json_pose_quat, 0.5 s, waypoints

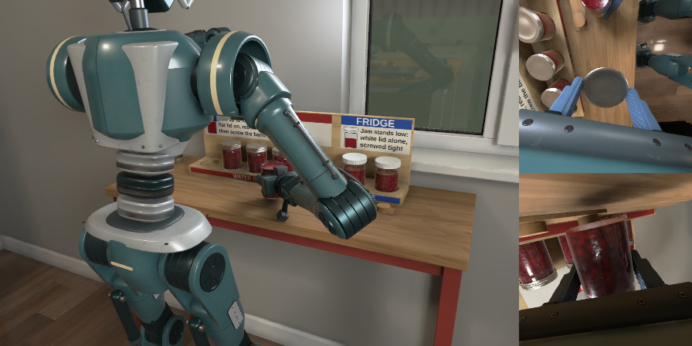R 361 -119 77, 71 68 -18, -70 72 -1, 68. L 348 17 259, 0 0 -100, -95 31 0, 64. Base. Camera -659 -641 531, 82 45 -36, 47 -88 -5
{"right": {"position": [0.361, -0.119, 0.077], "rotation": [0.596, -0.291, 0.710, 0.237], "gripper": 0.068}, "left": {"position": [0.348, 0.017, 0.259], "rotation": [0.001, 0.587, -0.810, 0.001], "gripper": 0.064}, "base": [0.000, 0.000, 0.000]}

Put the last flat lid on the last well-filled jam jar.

{"right": {"position": [0.348, -0.018, 0.073], "rotation": [0.588, -0.311, 0.701, 0.256], "gripper": 0.057}, "left": {"gripper": 0.062}}
